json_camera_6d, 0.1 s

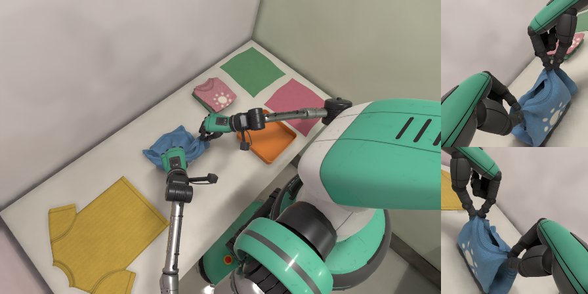R -62 -31 964, -44 43 79, -89 -34 -31, 0, tips 13 39 125, 17 51 126, 6 45 63, -10 43 56, -22 42 51. L -141 44 915, -9 11 99, 22 97 -9, 0, tips 16 -39 123, 17 -53 124, 7 -45 63, -10 -43 56, -22 -41 51. Base. Camera 992, 10 -46 -88
{"right": {"position": [-0.062, -0.031, 0.964], "rotation": [-0.137, 0.836, -0.532, -0.885, -0.344, -0.313], "gripper": 0.000, "thumb": [0.013, 0.039, 0.125], "index": [0.017, 0.051, 0.126], "middle": [0.006, 0.045, 0.063], "ring": [-0.010, 0.043, 0.056], "little": [-0.022, 0.042, 0.051]}, "left": {"position": [-0.141, 0.044, 0.915], "rotation": [0.971, -0.207, 0.115, 0.218, 0.972, -0.089], "gripper": 0.000, "thumb": [0.016, -0.039, 0.123], "index": [0.017, -0.053, 0.124], "middle": [0.007, -0.045, 0.063], "ring": [-0.010, -0.043, 0.056], "little": [-0.022, -0.041, 0.051]}, "base": [0.000, 0.000, 0.000]}

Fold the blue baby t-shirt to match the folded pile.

{"right": {"position": [-0.049, -0.010, 0.973], "rotation": [-0.138, 0.835, -0.532, -0.882, -0.349, -0.318], "gripper": 0.000, "thumb": [0.017, 0.063, 0.116], "index": [0.020, 0.029, 0.116], "middle": [0.006, 0.045, 0.063], "ring": [-0.010, 0.043, 0.056], "little": [-0.021, 0.041, 0.051]}, "left": {"position": [-0.127, 0.065, 0.924], "rotation": [0.971, -0.209, 0.113, 0.218, 0.973, -0.080], "gripper": 0.000, "thumb": [0.017, -0.055, 0.117], "index": [0.019, -0.038, 0.117], "middle": [0.007, -0.044, 0.063], "ring": [-0.010, -0.042, 0.056], "little": [-0.021, -0.041, 0.051]}, "base": [0.000, 0.000, 0.000]}
